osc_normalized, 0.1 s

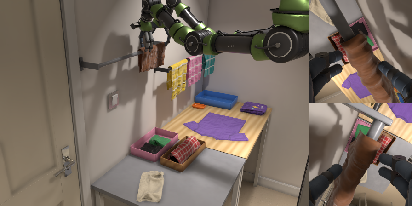R 799 -207 649, 1 0 -100, -87 -50 -1, 56, tips 0 -37 145, 12 36 146, -12 36 147. L 799 -47 649, 2 -1 -100, 83 -56 2, 55, tips 0 37 145, 12 -35 146, -12 -36 146. Base. Camera -6 1262 951, 46 -81 -37, -87 -50 1

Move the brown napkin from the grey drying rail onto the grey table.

[0.002, 0.001, -0.020, 0.000, 0.000, 0.000, 0.11, 0.000, 0.000, 0.000, 0.000, 0.000, 0.000, 0.000, 0.000, 0.000, 0.000, 0.001, -0.019, 0.000, 0.000, 0.000, 0.12, 0.000, 0.000, 0.000, 0.000, 0.000, 0.000, 0.000, 0.000, 0.000, 0.000, 0.000, 0.000]
